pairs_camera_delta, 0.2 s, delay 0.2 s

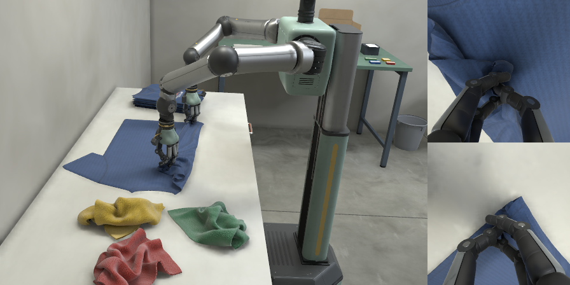R -115 -113 2175, -4 91 41, 75 30 -59, 0, tips 0 -1 141, 23 -12 140, 0 12 149, -23 -12 140. L -187 75 1731, -5 91 40, -86 -24 45, 0, tips 0 0 141, 23 10 140, 0 -15 149, -23 11 141. Base. Camera 1625, 5 -91 -41

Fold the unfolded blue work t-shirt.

R: position x=-3 y=-1 z=+3 grip=+30 thumb thumb_x=+0 thumb_y=-25 thumb_z=+4 index index_x=+0 index_y=+31 index_z=+6 middle middle_x=+0 middle_y=+13 middle_z=-2 ring ring_x=+0 ring_y=+33 ring_z=+6 | L: position x=-4 y=-1 z=+2 grip=+30 thumb thumb_x=+0 thumb_y=+26 thumb_z=+4 index index_x=+0 index_y=-31 index_z=+6 middle middle_x=+0 middle_y=-9 middle_z=-3 ring ring_x=+0 ring_y=-35 ring_z=+6
